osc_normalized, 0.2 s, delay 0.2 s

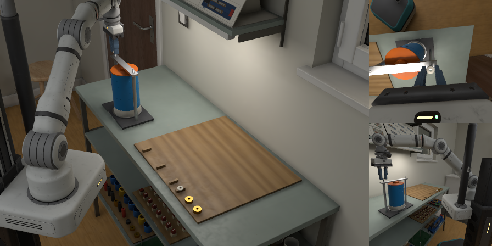R 21 687 270, 0 1 -100, -70 71 1, 21. Base. Camera 764 -1030 1099, -20 81 -54, 97 25 0

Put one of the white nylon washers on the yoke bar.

[-0.003, -0.001, 0.032, 0.000, 0.000, 0.000, 0.99, 0.000, 0.000, 0.000]
